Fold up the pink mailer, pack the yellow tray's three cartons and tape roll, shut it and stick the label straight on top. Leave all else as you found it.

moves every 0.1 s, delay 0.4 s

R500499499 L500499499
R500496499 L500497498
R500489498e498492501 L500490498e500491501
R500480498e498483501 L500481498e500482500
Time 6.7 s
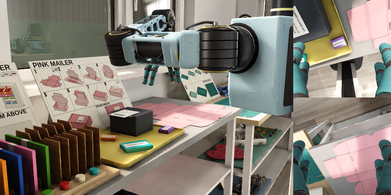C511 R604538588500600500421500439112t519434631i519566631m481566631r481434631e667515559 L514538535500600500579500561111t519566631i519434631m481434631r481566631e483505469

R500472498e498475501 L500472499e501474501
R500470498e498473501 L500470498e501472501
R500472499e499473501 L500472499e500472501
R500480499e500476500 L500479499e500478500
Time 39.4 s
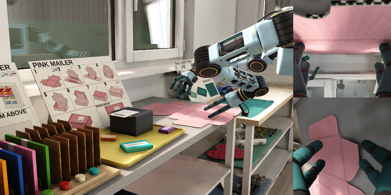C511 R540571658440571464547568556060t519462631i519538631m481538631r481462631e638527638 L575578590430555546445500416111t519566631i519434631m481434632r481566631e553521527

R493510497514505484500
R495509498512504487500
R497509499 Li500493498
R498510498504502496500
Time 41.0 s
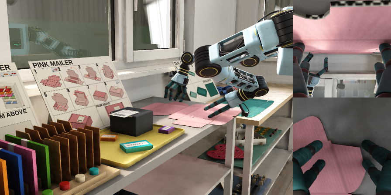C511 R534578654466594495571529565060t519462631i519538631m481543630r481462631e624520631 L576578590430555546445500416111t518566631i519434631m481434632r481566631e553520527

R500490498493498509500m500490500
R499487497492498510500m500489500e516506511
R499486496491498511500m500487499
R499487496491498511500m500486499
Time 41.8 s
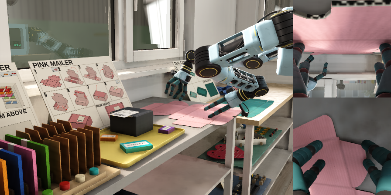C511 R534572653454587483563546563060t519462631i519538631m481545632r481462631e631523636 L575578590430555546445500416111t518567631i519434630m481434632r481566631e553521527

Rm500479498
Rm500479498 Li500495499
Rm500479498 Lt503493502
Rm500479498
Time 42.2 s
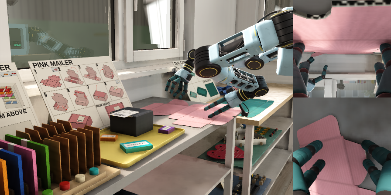C511 R534570652450584479560551561060t519462631i519538631m481544631r481462631e633524637 L575578590430555546445500416111t519567631i519434631m481434632r481566631e553521527

R498501496498500502500m500479498 Li500494498
R498498495496500503500m500479498
R497494494494499505500 Lt504492502
R497491492493499507500m500479497 Li500494497
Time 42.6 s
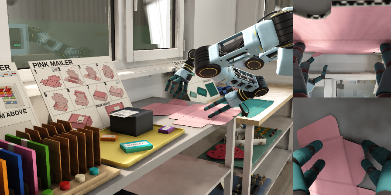C511 R534570652450584479560551562060t519462631i519538631m481541631r481462631e633524637 L575578590430555546445500416111t518567631i519434632m481434632r481566631e553521527

R497491492493499508500 Lt503492503
R497494493
Rm500485499 Lt503491504i500494497
Rm500492500
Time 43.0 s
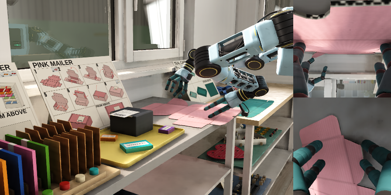C511 R534569652448582476558554561060t519462631i519538631m481538631r481462631e634524637 L575578590430555546445501416111t519567630i519434632m481434632r481566631e553521527

Rm500499501 Li500494497
Rm500505502 Lt503491503
Rm500514502
Rm500515502 Li500496498
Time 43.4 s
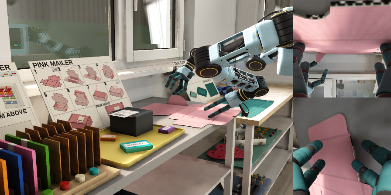C511 R534566650444578472555559559060t519462631i519538631m481522628r481462631e635526638 L575578590430555545446500416111t519567631i519434631m481434632r481566631e553521527

hold
R501500501
Rm500503500 Li500497499
hold
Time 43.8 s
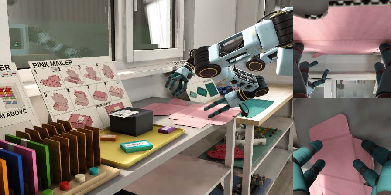C511 R533567650444578472554560558060t519462631i519538631m481529631r481462631e635526637 L575578590430555545446500416111t519566631i519433630m481434632r481566631e553521527

hold
R505502510495498505500
R511504519492497509500 Li500497499
R514510524491497510500 Li500498499
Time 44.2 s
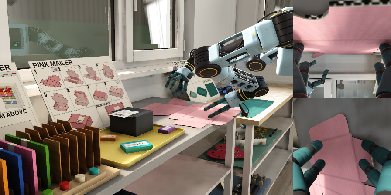C511 R534566650444578472554561558060t519462631i519538631m481537631r481462631e636526638 L575578590430555545446500416111t518566631i519433630m481434632r481566631e553521527

R513515521494498508500
R508521513496499505500
R504523505497499504500
R499517497 Lt503490503
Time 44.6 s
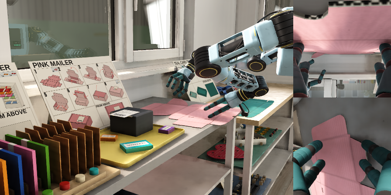C511 R536567654440572466549567556060t519462631i519538631m481538631r481462631e637527638 L575578590430555545446500416111t518566631i519433631m481434632r481566631e553521527

R495509491498500502500 Li500498500
R492502488498500502500 Li500499500
R492501486498500502500
R492500487498499503500 L499509501
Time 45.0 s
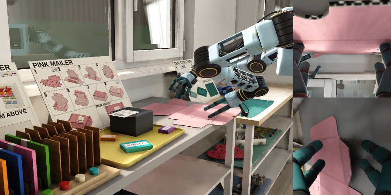C511 R539573658436566461543573553060t519462631i519538631m481538631r481462631e637528637 L575578590430555545446500416111t518567631i519433630m481434632r481566631e553521527

R493500487497499504500
R494498488497499504500m500502500 Lt504490504
R494497488497499504500 Li500499500
R494495490497500503500 Li500500501
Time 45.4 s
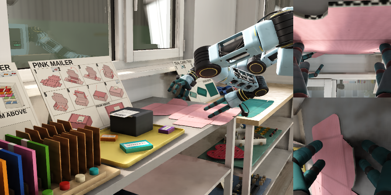C511 R536574654434564460541575551060t519462631i519538631m481537631r481462631e637530636 L575578590430555546445500416111t518566631i519433631m481434632r481566631e553521527

R494493490498500502500 Li500501500
R495490492m500499500 Li500500499
R496488494m500498500 Li500500499
R498490496m500497500
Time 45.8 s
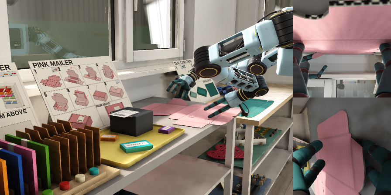C511 R534574650432559457537579549060t519462631i519538631m481539631r481462631e637531634 L575578590430555545445500416111t519567631i519433631m481434632r481566631e553521527

Rm500496500
Rm500495500 Lt503489503i500500501
Rm500494500
Li500501501
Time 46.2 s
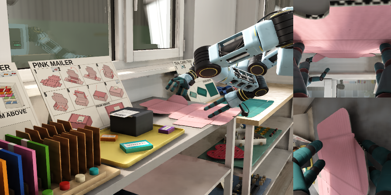C511 R533570647431558456537580548060t519462631i519538631m481541631r481462631e637532634 L575578590430555545445500416111t519567631i519433630m481434632r481566631e553521527

Rm500493500
Rm500492500
R500500497498498499500 Lt503489503
R503501492496493497500m500492499
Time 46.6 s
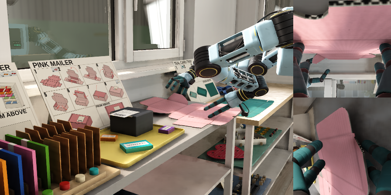C511 R533569647431558456536580548060t519462631i519538631m481541631r481462631e637532634 L575578590430555546445500416111t519566631i519433631m481434632r481566631e553521527

R506500486494489495500 Li500502500
R509499482494486494500m500493499
R510496481496486496500 Lt504488504
R511493481499487501500m500494500
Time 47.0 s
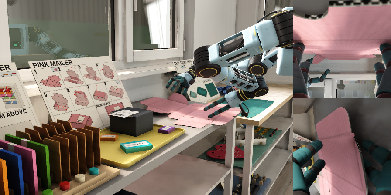C511 R533569646432558455536580548060t519462631i519538631m481540631r481462631e637532634 L575578590430555546445500416111t519567631i519433631m481434632r481566631e553521527

R513489481504487507500
R517484481508484512500e523512507 Li500503501
R521480481512480516500e526510509 Li500503502
R523479483513477519500
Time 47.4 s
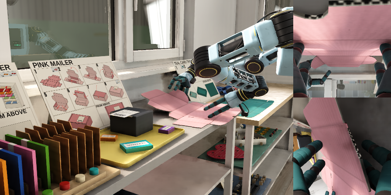C511 R536569641443558442533581549060t519462631i519538631m481538631r481462631e633529634 L575578590430555546445500416111t519567630i519433630m481434632r481566631e553521527

R521483486512480517500m500493500 Lt503487504
R513490491507487511500
R506496496
Rm500494500
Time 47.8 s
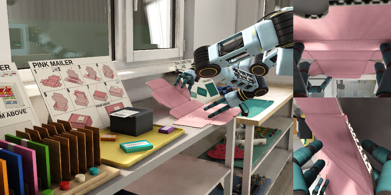C511 R542563635446557438510577562060t519462631i519538631m481539631r481462631e640532636 L575578590430555546445500416111t519567631i519433631m481434632r481566631e553521527

Li500504501
hold
R505498497502496503500m500495500 Lt503487505i500504502
R516495492508488512500
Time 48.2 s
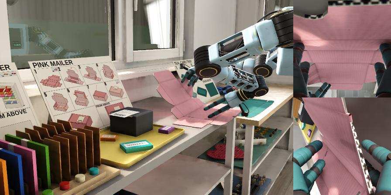C511 R547560632448556435490571569060t519462631i519538631m481537631r481462631e645534637 L575578590430555546445500416111t519566631i519433631m481434632r481566631e553520527

R527492488514480520500
R533491486518475524500 Li500505502
R535493486519473525500
R535496487518472526500m500496500
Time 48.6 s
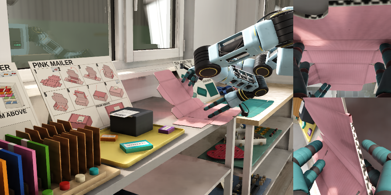C511 R547559631449555434487570570060t519462631i519538631m481537631r481462631e645534637 L575578590430555546445500416111t519567631i519433631m481434632r481566631e553521527

R535501487517472527500
R535504488517472527500 Lt504487503
R536507487517473527500
R536510487516474526500 Li500506501
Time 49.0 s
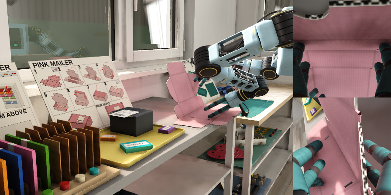C511 R558556626452556432449545573060t519462631i519538631m481537631r481462631e655537639 L575578590430555546445500416111t518566632i519433631m481434632r481566631e553521527

R537514486515477524500m500496499
R536518486514479521500
R533523486514482517500 Lt504486504
R527526487514485512500
